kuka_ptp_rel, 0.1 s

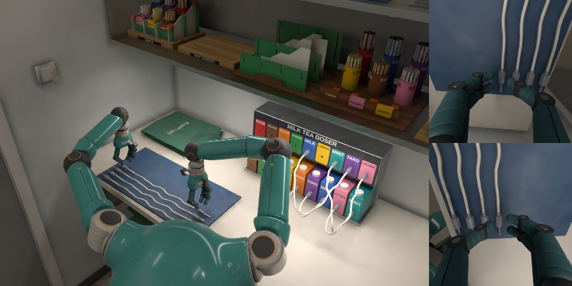R joints 142 36 -97 98 116 -78 112, 432 37 57, -2 -7 -100, 89 -46 2, 20, tips 0 -19 146, 12 18 146, -12 18 147. L joints 109 72 -69 60 90 -95 -15, 636 423 59, 5 5 -100, -88 47 -2, 20, tips 0 19 145, 12 -18 147, -12 -18 146. Torso joints 367. Base. Camera -638 -236 1060, 82 16 -55, 20 -98 0

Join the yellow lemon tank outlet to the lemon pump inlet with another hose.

R: PTP_REL {A1 -0.46, A2 -0.14, A3 -0.26, A4 0.34, A5 -0.57, A6 0.54, A7 0.35}
R: GRIP(20.5)
L: PTP_REL {A1 -0.62, A2 -0.11, A3 0.04, A4 0.19, A5 -0.10, A6 0.61, A7 0.16}
L: GRIP(20.2)
